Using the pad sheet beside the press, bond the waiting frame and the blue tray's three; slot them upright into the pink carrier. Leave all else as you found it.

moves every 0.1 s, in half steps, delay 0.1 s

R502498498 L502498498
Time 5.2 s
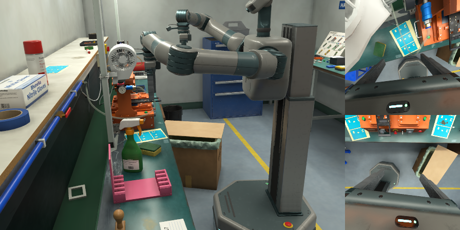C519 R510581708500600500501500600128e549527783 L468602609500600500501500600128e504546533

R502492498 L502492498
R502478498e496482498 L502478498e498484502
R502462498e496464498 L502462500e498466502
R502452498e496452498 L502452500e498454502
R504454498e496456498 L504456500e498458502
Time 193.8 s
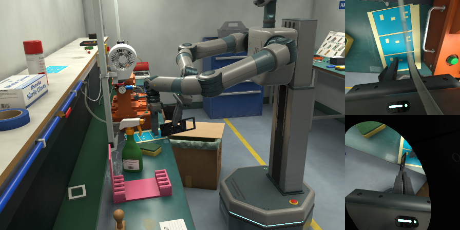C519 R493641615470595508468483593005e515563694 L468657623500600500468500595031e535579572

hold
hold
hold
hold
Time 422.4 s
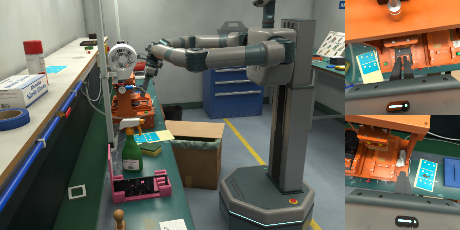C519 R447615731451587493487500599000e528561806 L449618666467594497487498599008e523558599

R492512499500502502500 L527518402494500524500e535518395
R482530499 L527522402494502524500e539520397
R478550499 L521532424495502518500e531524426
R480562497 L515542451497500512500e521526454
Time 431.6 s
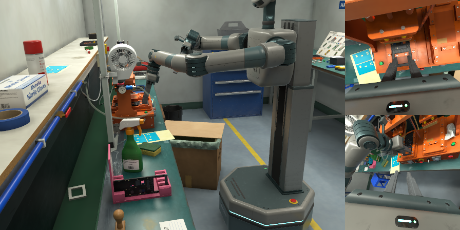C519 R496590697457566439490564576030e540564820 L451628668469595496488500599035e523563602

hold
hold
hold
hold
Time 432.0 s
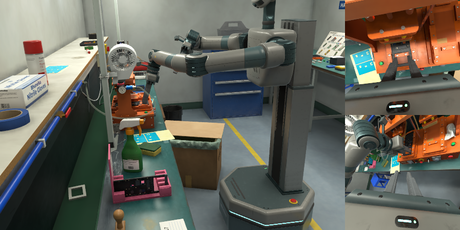C519 R496590697457566439490564576030e540564820 L451628668469595496488500599035e523563602

hold
hold
hold
hold
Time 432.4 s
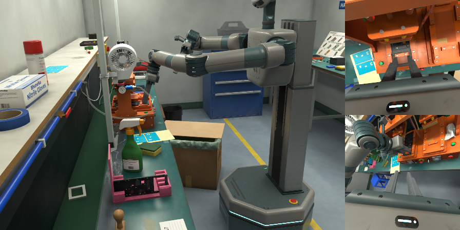C519 R496590697457566439490564576030e540564820 L451628668469595496488500599035e523563602

hold
hold
hold
hold
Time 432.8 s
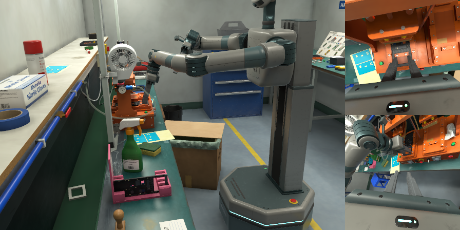C519 R496590697457566439490564576030e540564820 L451628668470595496488500599035e523563602

hold
hold
hold
hold
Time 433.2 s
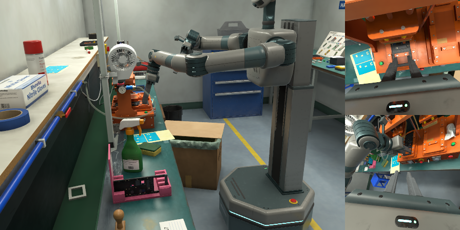C519 R496590697457566439490564576030e540564820 L451628668470595496488500599035e523563602

hold
hold
hold
hold
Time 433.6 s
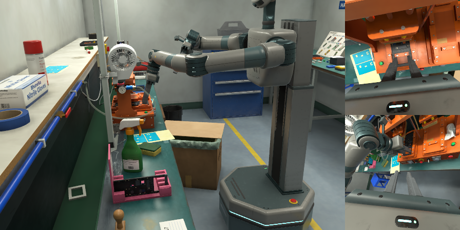C519 R496590697457566439490564576030e540564820 L451628668470595496488500599035e523563602

hold
hold
hold
hold
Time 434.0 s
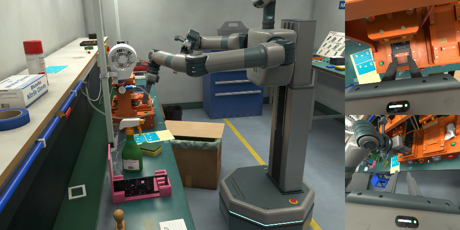C519 R496590697457566439490564576030e540564820 L451628668470595496488500599035e523563602

hold
hold
hold
hold
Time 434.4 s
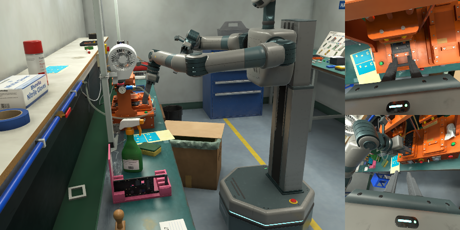C519 R496590697457566439490564576030e540564820 L451628668470595496488500599035e523563602

hold
hold
hold
hold
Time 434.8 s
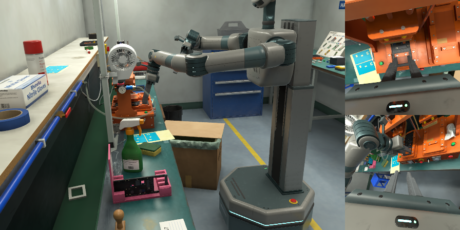C519 R496590697457566439490564576030e540564820 L451628668470595496488500599035e523563602

hold
hold
hold
hold
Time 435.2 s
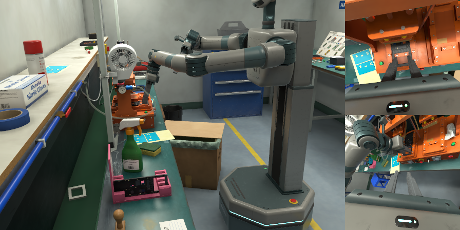C519 R496590697457566439490564576030e540564820 L451628668470595496488500599035e523563602

hold
L502498498
L502488498
L506474498e500484500
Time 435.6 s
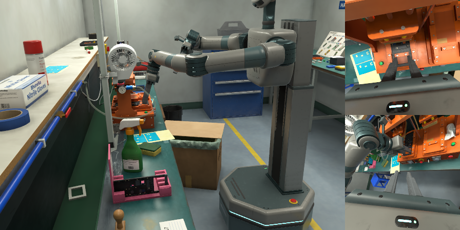C519 R496590697457566439490564576030e540564820 L451628668470595496488500599035e523563602

L524464500e501474490
L546460503
L573466507
L587472508502500500500
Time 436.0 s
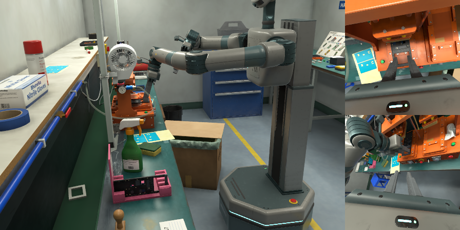C519 R496590697457566439490564576030e540564820 L454624668470595496488500599035e523560600

L599476513508502499500
L605480515516500501500
L605482517526500502500
L601482517536500504500e530530416
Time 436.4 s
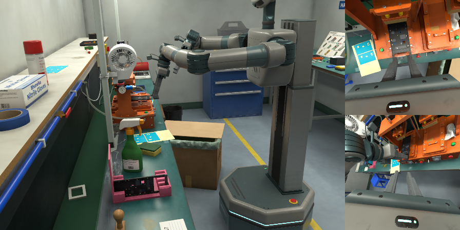C519 R496590697457566438490564576030e540564820 L468619670469595500488497599035e525559593

L592482520544500505500
R502500498 L584484520550500505500
R497506492 L578484521552500504500
R491514485 L573484519552500504500
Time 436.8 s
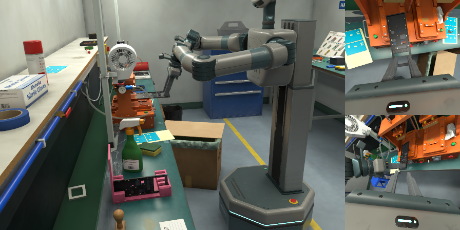C519 R496590697457566438490564576030e540564820 L483617673466592520488475596035e530565579

R486520477 L573482519552500504500
R486524475 L571482517553500506500
R486526473 L571480517553500506500
R486526473e478514473 L571478517551500507500
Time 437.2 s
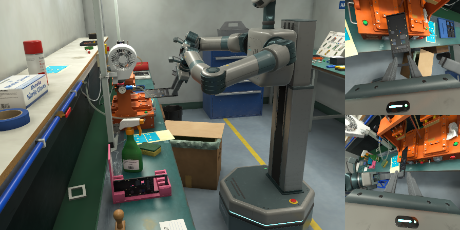C519 R494593695457566438490564576030e538566817 L494615677463582545489449585034e539576566

R484524475 L567480516546500505500
R486522477 L559482512542500505500
R491516485 L541486507
hold
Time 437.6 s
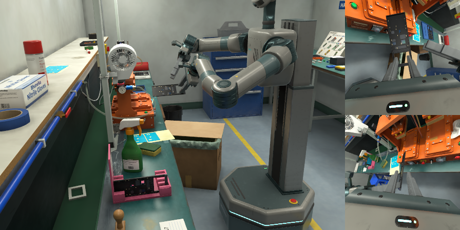C519 R492597690457566438490564576030e535568814 L504612679461566564491428569032e549588556

L510494503506502502500
hold
hold
hold
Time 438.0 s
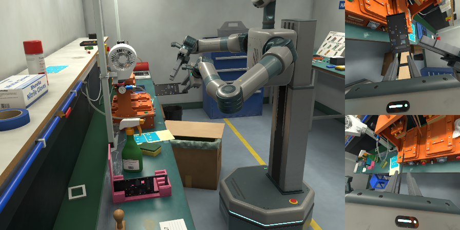C519 R491598690457566439490564576030e534569813 L507611680460561568492423564032e553591554

hold
hold
L502500500
L500500502
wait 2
L502500500
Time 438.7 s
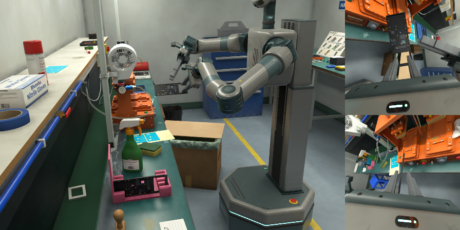C519 R491598689457566439490564576030e534569813 L507611680461561569492423564032e553591554

hold
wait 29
R495508490500498498500
R489520479
R480530469500496496500
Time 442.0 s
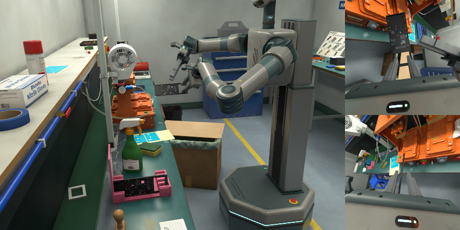C519 R490599689458566438490564576030e534569813 L507611680461561569492423564032e553591554

R477534463498496496500
R480534465
R482532469
R486526473
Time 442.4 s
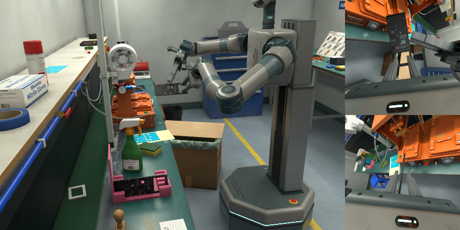C519 R487604684460567437490565575030e531573809 L507611680461561569492423564032e553591554

R486522475500500500500
hold
R497508490
hold
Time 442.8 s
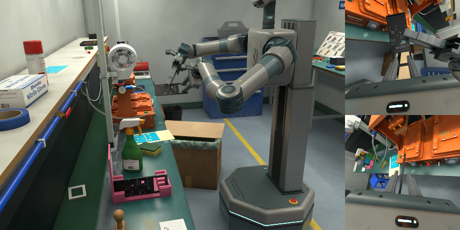C519 R485608680461567437490565575030e528576805 L507611680461561569492423564032e553591554

hold
hold
R502498500500500500469
hold
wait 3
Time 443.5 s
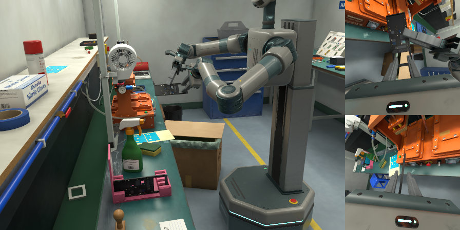C519 R484608680461567437490565575019e528576804 L507611680461561569492423564032e553591554

hold
hold
hold
hold
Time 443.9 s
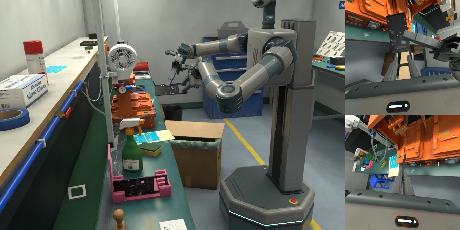C519 R484608680461567438491565576005e528576804 L507611680460562568492424564032e552591554

hold
hold
hold
hold
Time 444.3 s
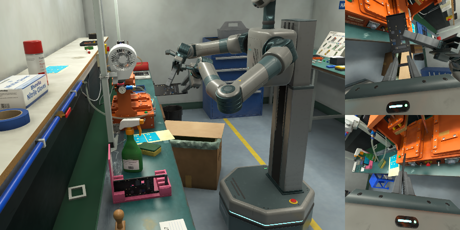C519 R484608680461567438491565576005e528576804 L507611680460562568492424564032e552591554

hold
hold
hold
hold
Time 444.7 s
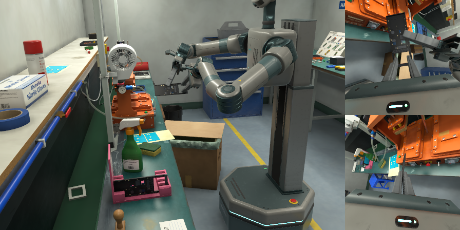C519 R484608680461567438491565576005e528576804 L507611680460562568492424564032e552591554

hold
hold
hold
hold
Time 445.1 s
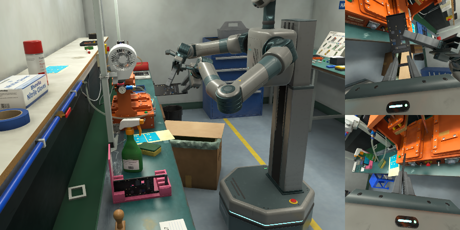C519 R484608680461567438491565576005e528576804 L507611680460562568492424564032e552591554

hold
hold
hold
hold
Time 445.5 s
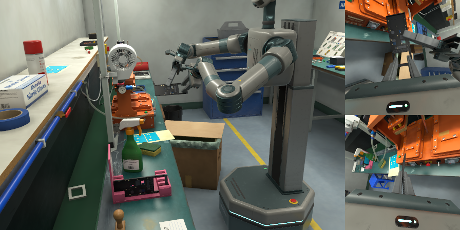C519 R484608680461567438491565576005e528576804 L507611680460562568492424564032e552591554

hold
hold
hold
hold
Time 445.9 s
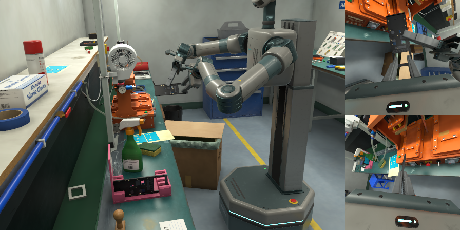C519 R484608680461567438491565576005e528576804 L507611680460562568492424564032e552591554

hold
hold
hold
hold
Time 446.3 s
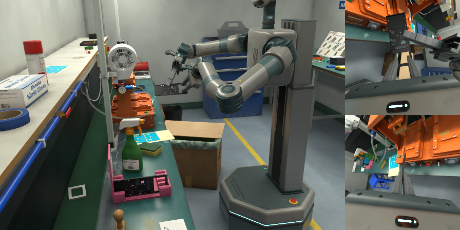C519 R484608680461567438491565576005e528576804 L507611680460562568492424564032e552591554

hold
hold
hold
hold
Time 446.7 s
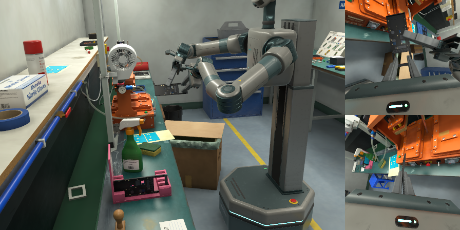C519 R484608680461567438491565576005e528576804 L507611680460562568492424564032e552591554

hold
hold
hold
hold
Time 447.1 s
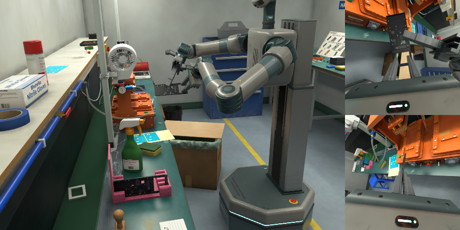C519 R484608680461567438491565576005e528576804 L507611680460562568492424564032e552591554

hold
hold
hold
hold
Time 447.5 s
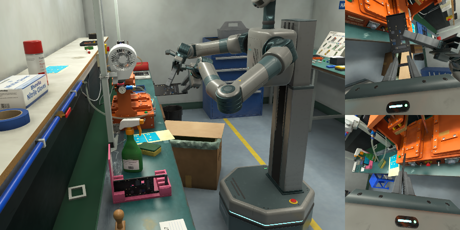C519 R484608680461567438491565576005e528576804 L507611680460562568492424564032e552591554

hold
hold
hold
hold
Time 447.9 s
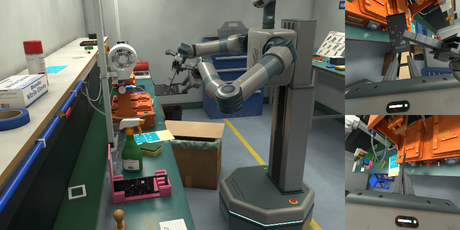C519 R484608680461567438491565576005e528576804 L507611680460562568492424564032e552591554

hold
hold
hold
hold
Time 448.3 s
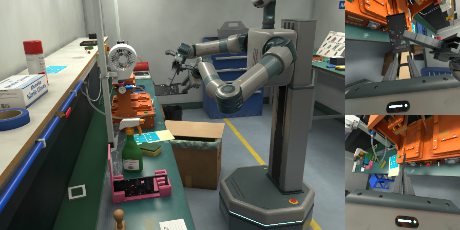C519 R484608680461567438491565576005e528576804 L507611680460562568492424564032e552591554

hold
L502498500502500500488
hold
L502498500502500500497
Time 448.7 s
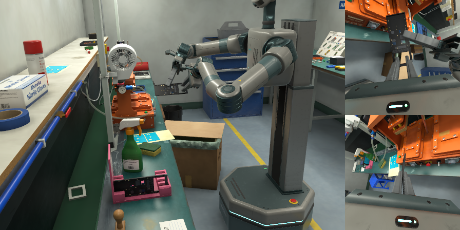C519 R484608680461567437490565575005e528576804 L507611680460562568492424564020e552591554

hold
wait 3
L505490492
L506478478500500500503e510476477
L505470456498500498500e518456465
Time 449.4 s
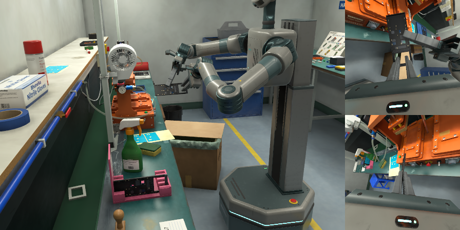C519 R484608680461567437490565575005e528576805 L507611680461561569492423564019e553591554

L500466434492500495500e521442456
L488480417481500489500e517434459
L475500403471498482500e506424470
L465516398462498476500e495426482
